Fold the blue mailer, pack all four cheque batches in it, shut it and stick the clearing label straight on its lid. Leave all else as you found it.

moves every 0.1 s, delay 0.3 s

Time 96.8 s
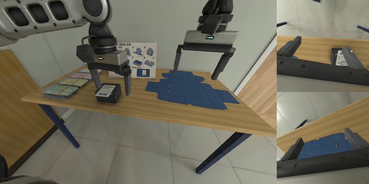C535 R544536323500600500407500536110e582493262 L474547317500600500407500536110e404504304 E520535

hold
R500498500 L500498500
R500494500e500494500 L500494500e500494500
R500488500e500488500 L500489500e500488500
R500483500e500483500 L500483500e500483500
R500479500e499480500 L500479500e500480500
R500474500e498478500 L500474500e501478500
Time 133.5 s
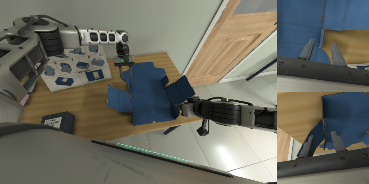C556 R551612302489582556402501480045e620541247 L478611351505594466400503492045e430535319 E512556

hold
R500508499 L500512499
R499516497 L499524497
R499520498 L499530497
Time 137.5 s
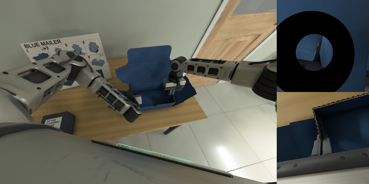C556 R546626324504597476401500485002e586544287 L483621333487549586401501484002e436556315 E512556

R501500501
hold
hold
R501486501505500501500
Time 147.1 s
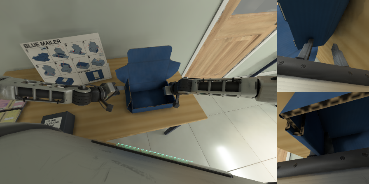C556 R544630336493588546401500485009e599544277 L475610326555563556430571490050e380542284 E512556

L513510503497500514500
L507507502497500521500
L505506501496500524500
L503507501496500525500e540490531
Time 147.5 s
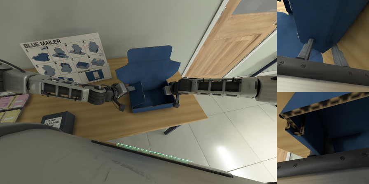C556 R544630336493588546401500485009e599544277 L486614328551566555425566489050e391548295 E512556

L502509501496500525500
L502511501496500525500
L501515501496500523500
L499519501496500520500
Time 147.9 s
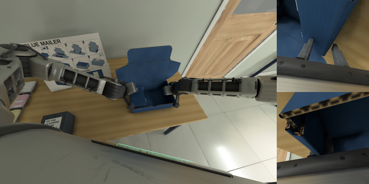C556 R544630336493588546401500485009e599544277 L488616328524582551407536487050e405546308 E512556

L495522500497500514500
L493519500499500508500
L494511500
hold
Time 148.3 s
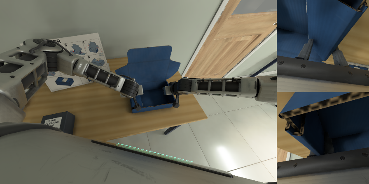C556 R544630336493588546401500486009e599544277 L488622328498588547401505486050e422546315 E512556

hold
L499501501499500500460
L497501500499500500460
L495501500500500500460e498497500
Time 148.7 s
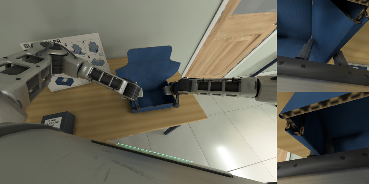C556 R544630336493588546401500486009e599544277 L486626328494588547401500486050e425548315 E512556

L497500500500500500500
L497501500
L497501500500500501494
L498502500
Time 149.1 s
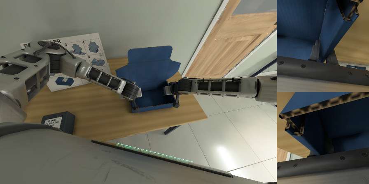C556 R545630336493589546401500486009e599544277 L485626328494588547401501486015e424548315 E512556

L500507500
L500512500500501500500
L500518500
L500520500
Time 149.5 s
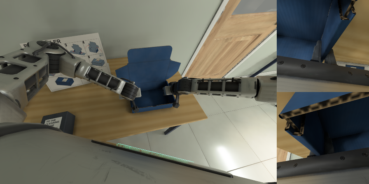C556 R544630336493589546401500486009e599544277 L484626327493588547401500485009e423547315 E512556

L500515500
L500511500
hold
hold
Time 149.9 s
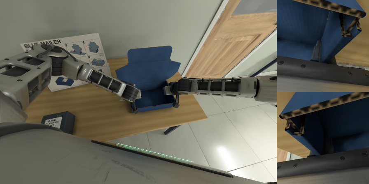C556 R544630337493589546401500486009e599544278 L483630328492588547401500485010e424550315 E512556

R499510500501500500510 L500511500499501500506
R499513500501500499506 L500514501
R501514500502500495500 L499515501499502505500
R502514500502500491500 L496513501500501510500
R501515500502501493500 L497513501501500508500e516504503
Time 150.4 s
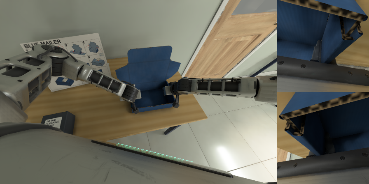C556 R544630337493589546401500486019e599544278 L484630328493588547401500485014e424550315 E512556

Le512505501
hold
hold
hold
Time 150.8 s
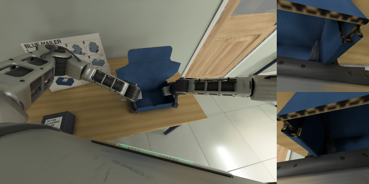C556 R545631337499588547402507484016e597544280 L483631328488589544401493487016e427550316 E512556

hold
R501515500 L499513502
R501516500 L499514503503499503500
hold
hold
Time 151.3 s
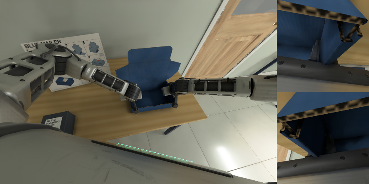C556 R545631337499588547402508484016e597544280 L483631327488589543401493487016e427550316 E512556

hold
hold
R501516500
hold
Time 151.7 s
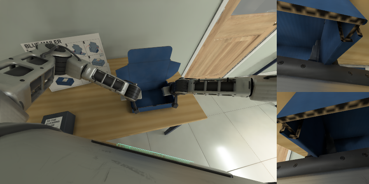C556 R545631337499589547402508484016e597544280 L483632328488589543401493487016e427550316 E512556

hold
hold
hold
hold
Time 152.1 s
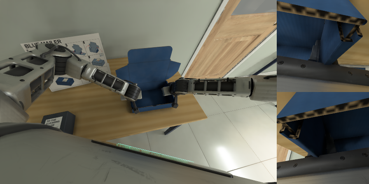C556 R545631337499589547402508484016e597544280 L483632327488590543401493487016e427550316 E512556

R501516500502502498484 L499513503503499502485
R500512500501502500500 L500509503504499500500
R499507500501501503500 L500503503504499498500
R499502500501501504500e504500497 L500499503504499498500
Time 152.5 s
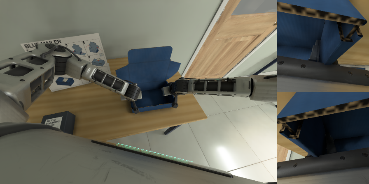C556 R545631337499589547402508484016e597544280 L483632327488589543401493487016e427550316 E512556

R499497500502501502500 L500494503505500498500
R499496500502501501500
R498498499 L500496501
R491500498 L493499499
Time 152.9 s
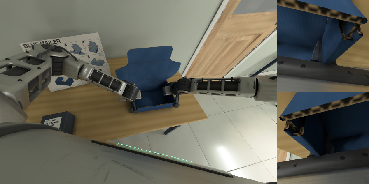C556 R544630336494589545401500485009e599543277 L483631326492590543401498485009e424549314 E512556

R482500495 L483499496
R474500493 L475500493e478494494
R469501491 L471500491e474493492
R466501491499499500500 L467500490e470495488
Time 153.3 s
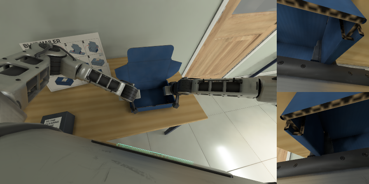C556 R543629336493588547401500486009e599544277 L482629327493588546401499486009e422549314 E512556

R464501490 L465500489e468495485
R463501490 L465500489501500499500e468493483
R464501490 L465500489e468492481
R466502491 L467501490500500500500e466498475
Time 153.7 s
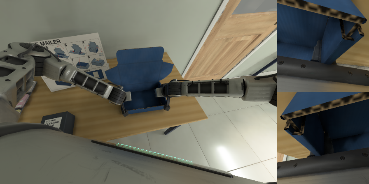C556 R530629332493588547401500486009e592547281 L469629323493588546401500485009e410546310 E512556

R468503491 L469501491e468501472
R473503493 L474502492
R479504494 L481503494
R489503497 L490502496
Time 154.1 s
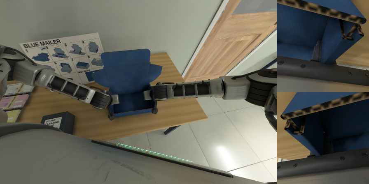C556 R514629328493588547401500485009e582551286 L453629319493589546401500485009e396544301 E512556

R496502499500500500500 L497500499501500500500
L501500500
R500502500500500500500
R500500500
